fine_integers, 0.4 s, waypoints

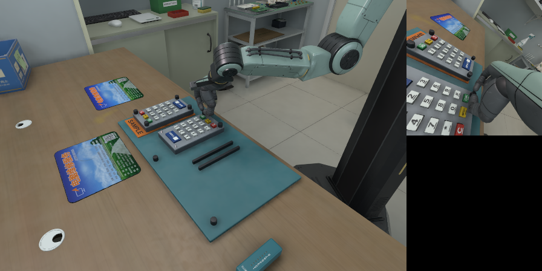R 595 -33 40, -1 0 -100, 31 -95 0, 2, tips 21 40 129, 24 70 131, 8 54 76, -14 51 67. Base. Camera 656 705 522, -6 -78 -62, -100 9 -2
59518,-3303,3956,31014,4934,-125,224,2133,4043,12886,2432,6986,13093,806,5367,7621,-1353,5137,6721,0,0,0

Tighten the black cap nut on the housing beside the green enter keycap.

59628,-3430,3913,28336,13635,10,514,2137,3877,12886,2432,7286,13093,806,5267,8321,-1353,4937,7321,-7,-1,-1
